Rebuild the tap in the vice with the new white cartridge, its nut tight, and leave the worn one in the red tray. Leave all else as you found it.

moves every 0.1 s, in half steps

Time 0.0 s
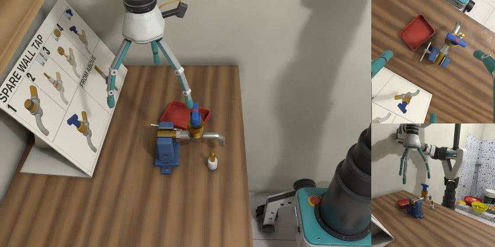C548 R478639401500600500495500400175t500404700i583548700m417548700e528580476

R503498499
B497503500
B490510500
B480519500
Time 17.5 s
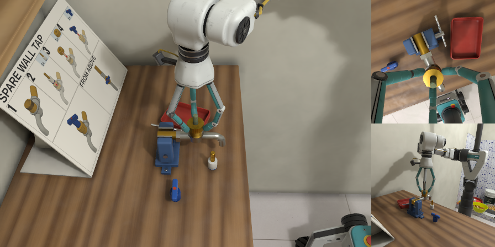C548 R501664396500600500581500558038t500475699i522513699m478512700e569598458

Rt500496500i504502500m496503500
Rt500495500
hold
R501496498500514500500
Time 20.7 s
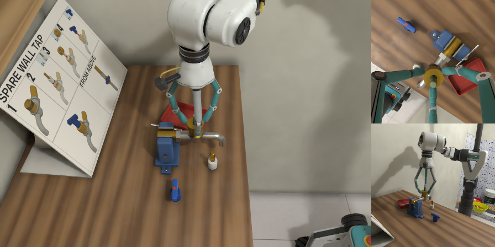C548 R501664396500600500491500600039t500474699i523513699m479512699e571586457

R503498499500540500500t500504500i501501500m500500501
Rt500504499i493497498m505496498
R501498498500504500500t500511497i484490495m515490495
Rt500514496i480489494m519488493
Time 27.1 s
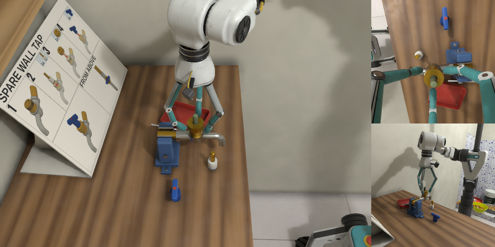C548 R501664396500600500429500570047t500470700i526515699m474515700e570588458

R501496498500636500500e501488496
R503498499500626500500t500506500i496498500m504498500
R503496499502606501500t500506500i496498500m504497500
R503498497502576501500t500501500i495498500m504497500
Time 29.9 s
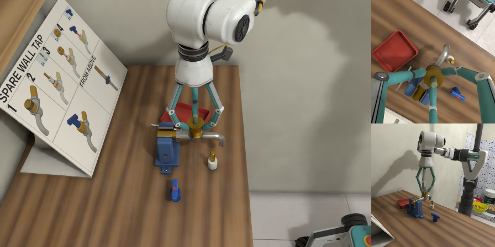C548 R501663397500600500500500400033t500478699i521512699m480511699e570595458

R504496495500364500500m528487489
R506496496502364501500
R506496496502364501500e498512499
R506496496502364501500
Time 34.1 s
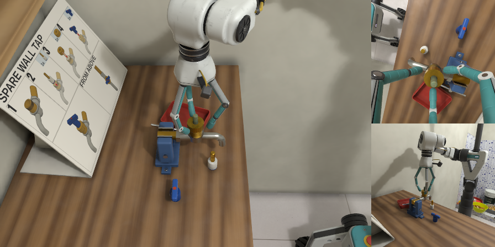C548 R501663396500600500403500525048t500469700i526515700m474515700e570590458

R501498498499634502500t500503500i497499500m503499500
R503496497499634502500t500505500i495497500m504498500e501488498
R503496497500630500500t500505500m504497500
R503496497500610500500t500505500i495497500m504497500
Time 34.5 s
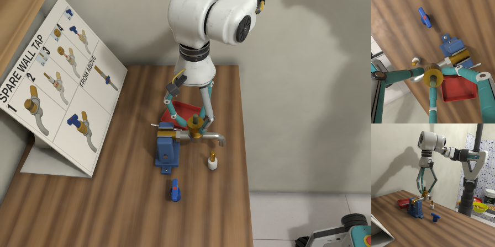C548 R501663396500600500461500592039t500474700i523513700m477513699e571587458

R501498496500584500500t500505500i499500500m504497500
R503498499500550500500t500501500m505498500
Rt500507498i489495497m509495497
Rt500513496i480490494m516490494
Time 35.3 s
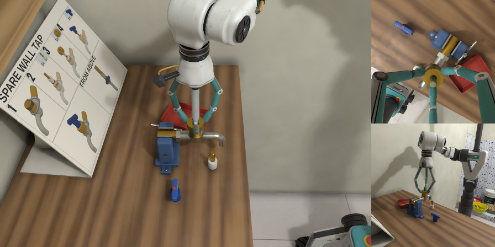C548 R501663396500600500499500600034t500476699i522511700m480511699e571587457

R503494499500454500500
R503492499500420500500t500516495i478488492m520490493
R503492499500394500500t500518494i476485490m523488491e500512504
R503492499500376500500t500520494i474484489m526487490e499510502
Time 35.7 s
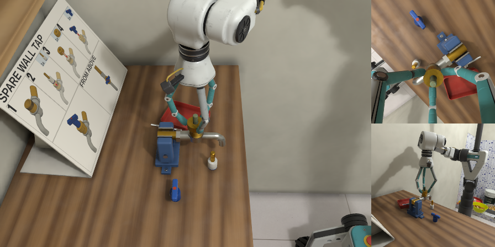C548 R501663396500600500467500594034t500477699i521512700m480511699e571587458

R503492499500372500500
R503492499500370500500
R503492499500370500500i473484489e497518501
R503492497500370500500e498512499
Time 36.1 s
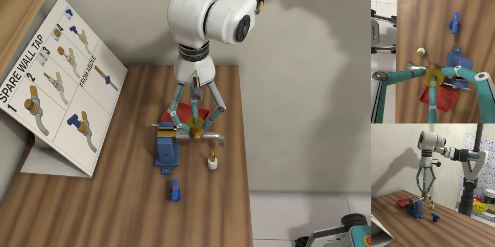C548 R501663396500600500406500533033t500477699i521512699m480511699e570590458

R503492497500370500500e498512499
R503492497500370500500e498512499
R503492497500370500500e498512499
R503492497500370500500i474483489m527487489e497508497
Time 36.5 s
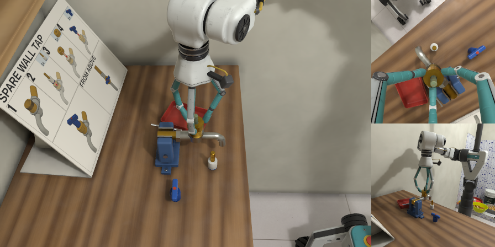C548 R501663396500600500410500456033t500478699i521512699m480511699e570592458

R503492497500370500500
R503492497500370500500
R503492497500370500500
R503492497500370500500e499506497
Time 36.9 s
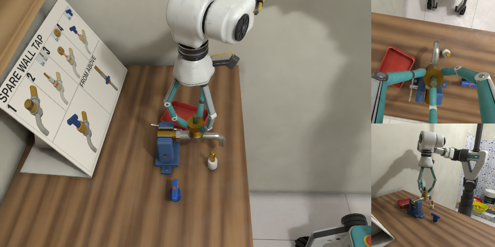C548 R501663396500600499460500408033t500477699i521512699m480511699e570594458

R505492498502370501500
R505492498502368501500
R505492498502368501500
R505492498500370500500e497508497
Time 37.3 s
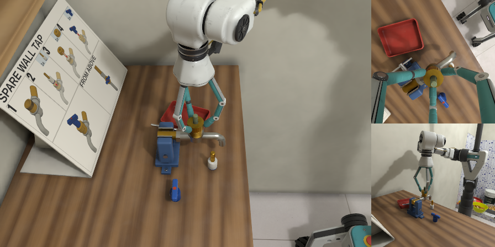C548 R501663396500600500539500408033t500477699i521512699m480511699e569595458

R505492498500370500500e497506497
R505492498500370500500i475483489m528488489e499502497
R504492500500370500500
R504492500502370501500
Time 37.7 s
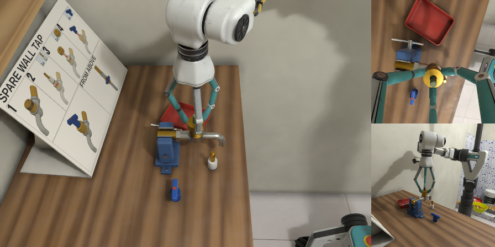C548 R501663396501600500593499464033t500477699i521511699m480511699e569596458

R504492500502374501500
R504498500500392500500e498506499
R501500498500416500500i472485489m524486490
R503498499500450500500
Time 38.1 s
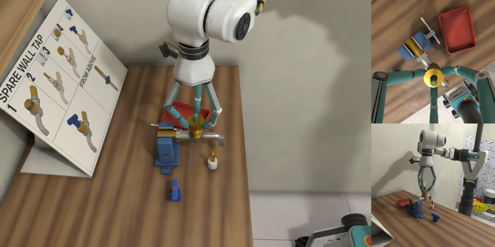C548 R501662396500600500594500535033t500478699i523510699m482513699e569597458

Rt500512497i479490494m516490495
hold
Ri479490493
Rm517490494
hold
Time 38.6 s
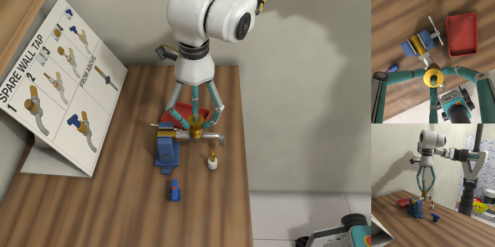C548 R501662396500600500587500549034t500477699i522511699m481512699e569597458

hold
R502494494t500511497i481491494m515491495
R502488494i482492494m514492495
R502474494t500510498i483492495m513492496
R501458496t500509498
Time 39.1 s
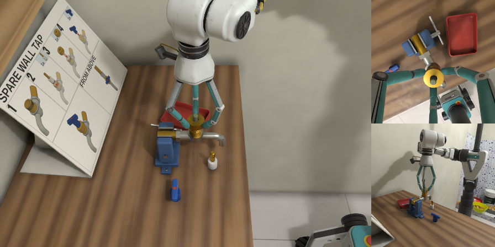C548 R501661396500600500587499549034t500477699i522512699m480512699e569596458

R501442496i484492495m513493496
R506434491i484491495
R514444471t500511497i482490494m516492495
R521462446t500512497i481489494m517491494e495478474
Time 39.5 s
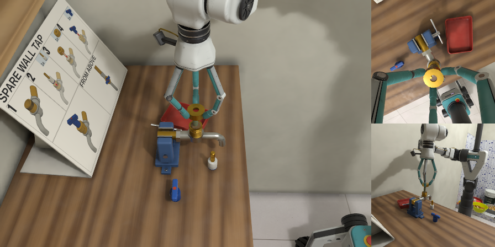C548 R502651395500600500587500549034t500477699i522512699m480512699e569592456

R533486416t500513497i480489493m518490494e487488461
R538508397e484500453
R542536394m518491494e483516455
R538562403t500510497i483491494m515492495e484530459
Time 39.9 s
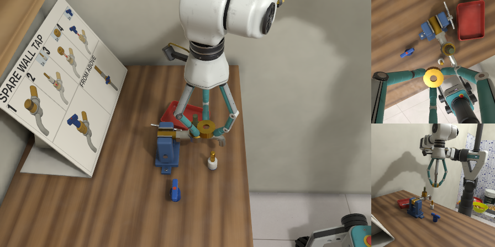C548 R508651379500600500587500549034t500477699i522512699m480512699e566591448

R531588422t501508498i486493496m512494496e486542469
R523604440
R518614460
R513616473
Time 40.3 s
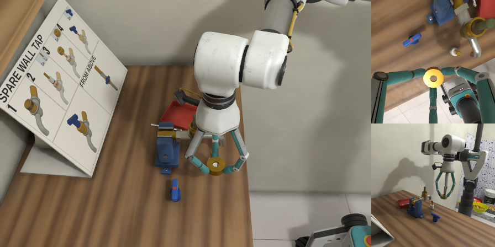C548 R512669367500600501587499549034t500477699i521512699m480512699e564599443

R508606484
R506590490
R504566495
R503546497e500522500
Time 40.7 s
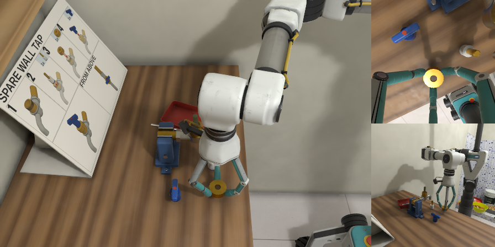C548 R513686365501600500587499549034t500477699i521512699m480512699e563609442

R503532499
R503524499
R501514498
hold
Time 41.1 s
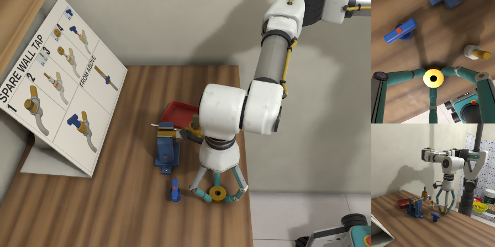C548 R513692365500600500587500549034t500477699i521512699m480512699e563611442

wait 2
Rt500506499i489494497m509495498
Rt500502499i496498499m503498499
R503496499t500499500i501500500m499500500
R503494499t500499500i501501500m499501500
R503480499t500498500i502501500m499501500
R501458498t500498500i502501500m498501500
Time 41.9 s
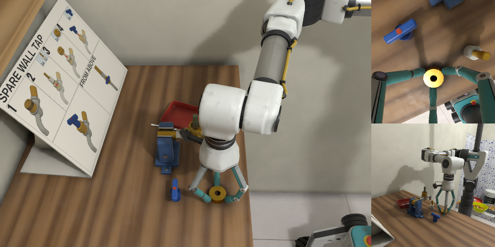C548 R513692365500600500587500549038t500475699i523513700m478513699e563611442

R500428500500504500500t500495500i504502500m495503500
R501404503500510500500t500502500i497498500m503498500
R498386510500514500500t500504500i495497500e503442508
R495378517500514500500m504497500e505436509
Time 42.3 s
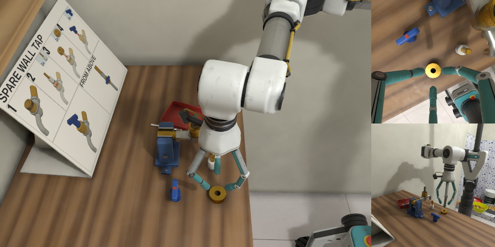C548 R513676366500600500589500545037t500475699i522513700m479512699e564604443

R490378531500514500500t500504500i495497500m504498500e509434514
R484386545500514500500t500504500i496498500m503498500
R476402568500514500500t500503499i494497498m506497498
R468420586501514498500t500501500i499500500m501499500
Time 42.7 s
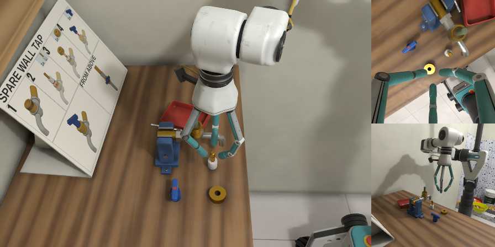C548 R510658372500600500593500538027t500480699i517510700m482510699e566593447

R465448600501514498500t500502500i497498499m503499499
R464472604502514501500t500506499i493496498m507496498
R469498589502514501500t500499500i499500500m501500500e514502540
R478516567502514501500t500498501i504502501m497502501
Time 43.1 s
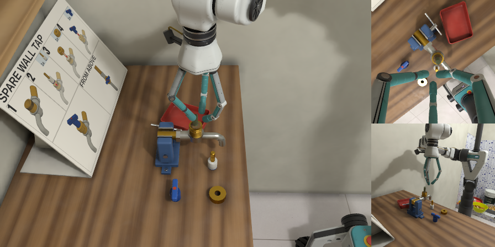C548 R503650392500600500596500528015t500484698i511507698m489507697e569591455

R488534536m495503502
R495544513t500501501i500500501m500500501
R500548500t500502499i497498499m502499499
R501540496t500507498i491495498m508495498
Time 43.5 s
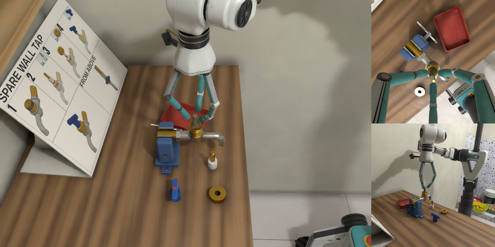C548 R501656396500600500597500525023t500481700i516509699m485509699e569595458

R503526497t500502500i499499500m501499500
Rt500504499i496498499m505497499
Rt500498501i504502501m496502501
Rt500501501i500500501m500500501
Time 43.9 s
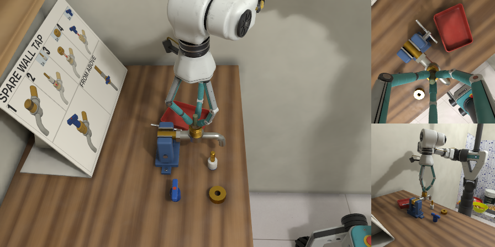C548 R501661396500600500597500525015t500485699i512507698m488507698e569596458

Rt500502501i498499501m501499501
Rt500504501i497498501
Rt500505500i496498500m504498500
Rt500505500i496498500m504498500
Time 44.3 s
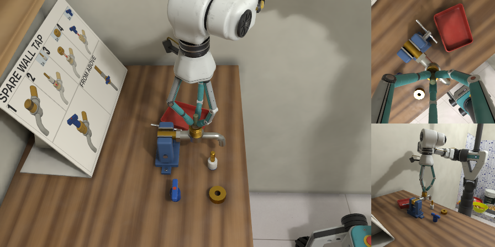C548 R501661396500600500597500525009t500489700i509505700m490506699e569596458

Rt500502499i499499499m501500500
Rt500505498i494496498m505497498
Rt500509496i489493495m510493495
Rt500511496i487492494m512492494
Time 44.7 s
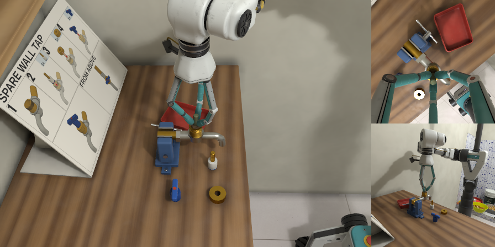C548 R501661396500600500597500525007t500490699i508505699m491505699e569596458

Ri488493495m512493495
hold
Rt500509497
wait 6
R503478497
R503458499
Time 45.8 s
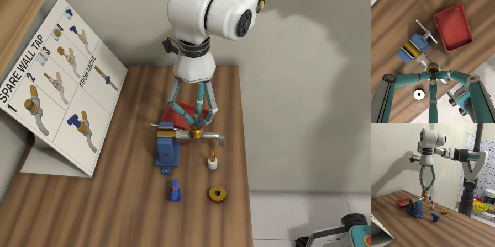C548 R501660396500600500597500525006t500490699i508505699m491505699e569596458

R502438501e502470494
R501436509e502466494
R492450538
R483470571
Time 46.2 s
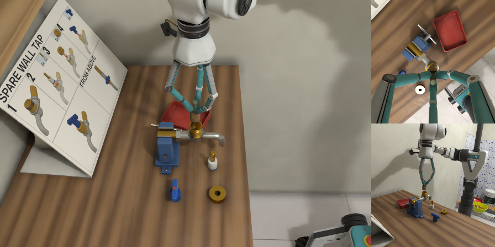C548 R501650398500600500597500525006t500490699i508505699m491505699e570591458

R475500602
R471524613
R474558604e516532541
R479582586e514540536
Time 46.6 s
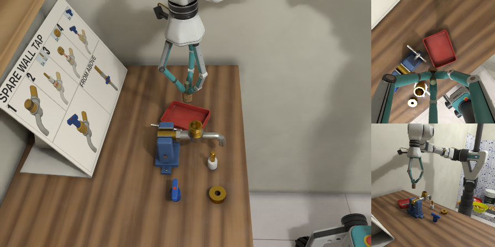C548 R496653417500600500597500525006t500490699i508505699m491505699e573594466

R487598560e511546528
R492600536e504550517
R496582516
R500560504
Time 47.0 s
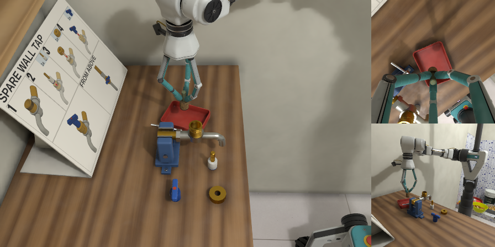C548 R493671426500600500597500525006t500490699i508505699m491505699e575602470

R503532499
hold
hold
hold
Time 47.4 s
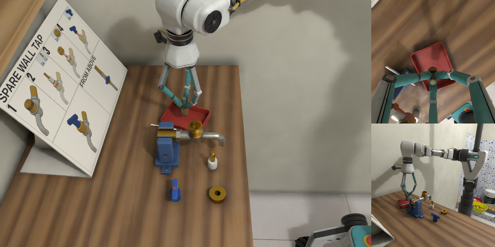C548 R493675426500600500597500525006t500490699i508505699m491505699e575604470

R503510499
R503522499
R503528499
R503526499
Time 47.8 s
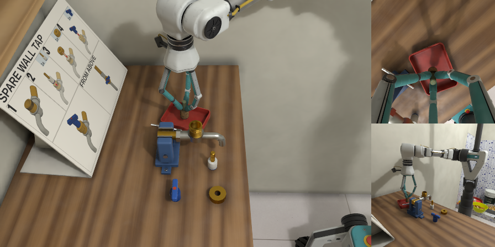C548 R493679426500600500597500525006t500490699i508505699m491505699e575606470

R503526497
R503524497t500507498i491495496m509494496
Rt500502499i497498499m503498499
Rt500499500i501500500m499500500
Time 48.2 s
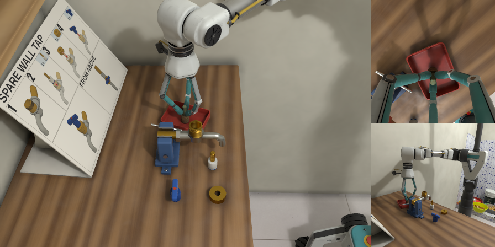C548 R493683426500600500597500525008t500489699i509505699m491505699e575608470

Rt500499500i501501500m499501500
Rt500498500i502501500m499501500
Rt500498500i502501500m498501500
Rt500495500i505503500m495503500
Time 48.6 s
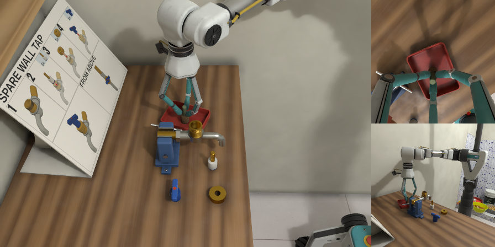C548 R493683426500600500597500525012t500487699i511506699m489506699e575608470

Rt500494500i506503500m495503500
Rm496502500
Rm498501500
R503494499t500499500
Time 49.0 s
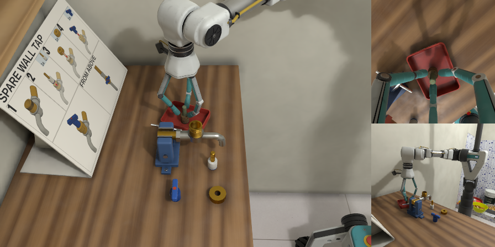C548 R493683426500600500597500525024t500481699i516509700m484509699e575608470

R503480499
R503462499
R501442496
R504426495500502500500e498464495
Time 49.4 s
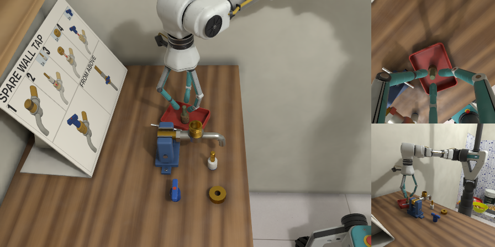C548 R493676426500600500597500525025t500481700i517509700m484510699e575606470

R510412480504512501500e495452490
R519402462509522506500
R531412433512528507500
R539428410514532508500
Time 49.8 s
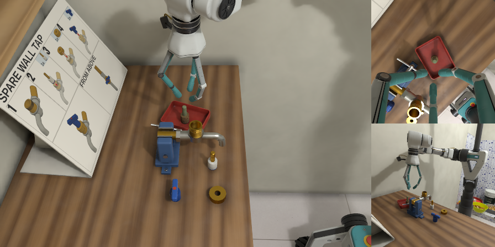C548 R497661419497600505599503512025t500481700i517509700m484510699e575597469

R548452394514532508500
R549470386514532508500
R550488382514532508500e475480439
R550500382514534508500e472484429
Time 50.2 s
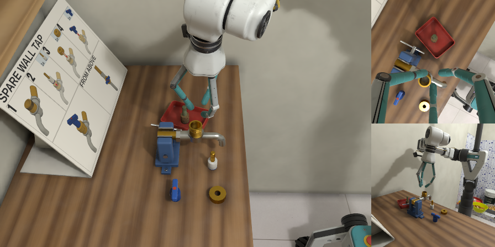C548 R504656402494599514600507495025t500481700i517509700m484510699e570592460

R549520386513534510500e472492424
R545542397512534509500
R531564426512532509500
R519576458512532507500
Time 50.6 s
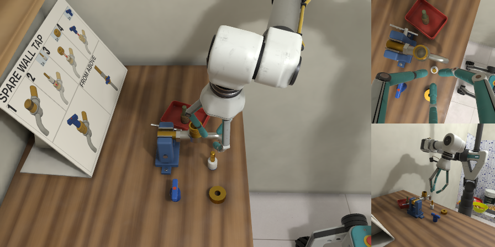C548 R512664384492597525595515473025t500481700i517509700m484510699e566593446

R510570487509522506500
R504552500505512504500
R503528503
hold
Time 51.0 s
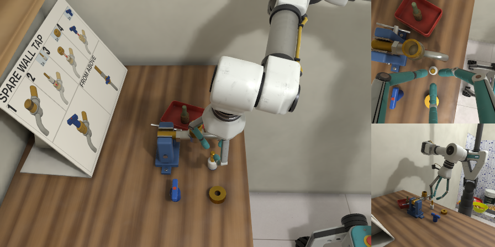C548 R512673384492596528592518466025t500481700i517509700m484510699e564598443

R503500499500500500500
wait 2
R500510500
R501524503
R500538506
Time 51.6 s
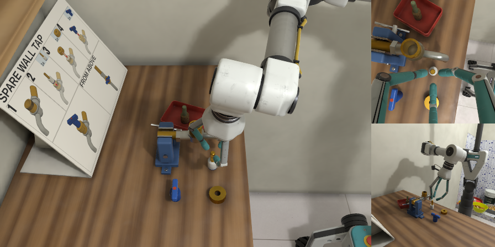C548 R512674384492596528592518466025t500481700i517509700m484510699e564599443

R498540510t500503500i498499500m502499500
R498538510t500503499i496498499m504498499
R501532509t500507498i490495497m509495497
R500518504t500501500i499499500m501499500e499506502
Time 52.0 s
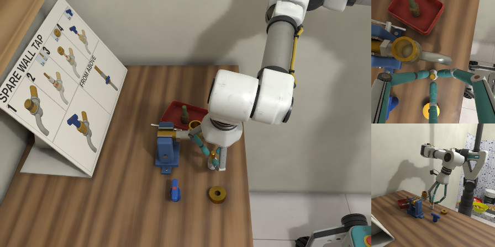C548 R512682386493596528592517466016t500485698i512507698m488507698e564603444

Rt500504499i496498499m503498499
Rt500497501i504502502m496502502
Rt500500501i500500501m500500501
Rt500502501i498499501m501499501
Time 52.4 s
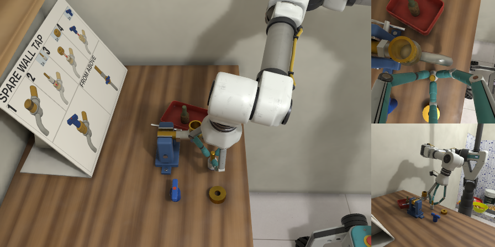C548 R511683387492596528592517466016t500485699i512507699m488507699e564603445

Rm503498500
Rt500505500i496498500m504498500
Rt500500501i500499500m503498500
Rt500501499i498499499m501499499
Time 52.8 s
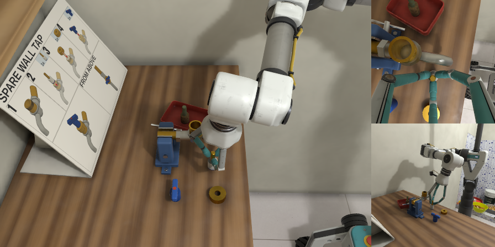C548 R511683387492596528592518466010t500488700i510506700m490506700e564603445

Rt500505498i493496497m506497498
Rt500509496i488494495m509495496
Ri490494496
Rm509495496
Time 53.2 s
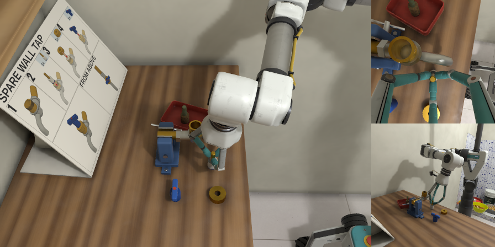C548 R511683387492596528592517466007t500490699i508505699m491505699e564603445

Ri491493496
hold
hold
R503478493t500509497i488492495m512493495
